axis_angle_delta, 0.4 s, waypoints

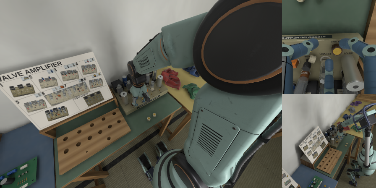R 354 -5 136, 1 0 -100, 51 86 0, 44, tips 0 -30 147, 26 15 147, -26 15 146. Base. Camera 43 170 629, 55 -34 -77, -52 -85 0

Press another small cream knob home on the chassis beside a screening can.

position: -9.1 -2.4 -8.1; rotation: 0.00 0.25 0.97 1.9; gripper: 4.4; thumb: 0.0 0.1 0.0; index: 0.0 0.0 0.0; middle: 0.0 0.0 0.0
base: 0.0 0.0 0.0
